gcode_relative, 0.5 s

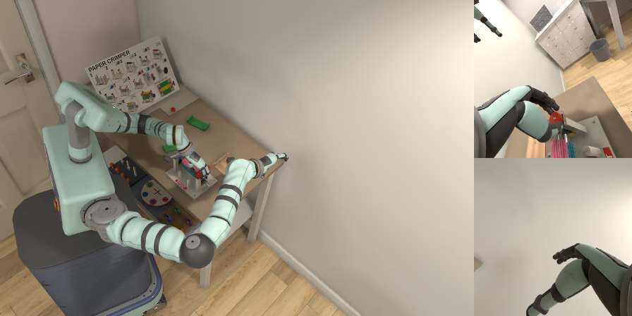R 646 -240 313, 47 7 -88, 87 13 48, 81, tips 13 -10 103, 18 89 104, 3 90 105. L 446 -41 122, 0 0 -100, -68 73 0, 20, tips 11 -28 102, 20 -61 106, 5 -61 105. Base. Camera 82 -863 1363, 34 52 -78, 89 -45 9

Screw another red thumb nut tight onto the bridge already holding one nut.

T1 G91 G1 X0.6 Y0.0 Z-0.3
T2 G91 G1 X0.2 Y0.0 Z0.3 A-0.2 B-0.1 C21.9 S20.1
T2 M100 (thumb) 1.2 9.6 3.5
M100 (base) 0.3 0.1 0.0
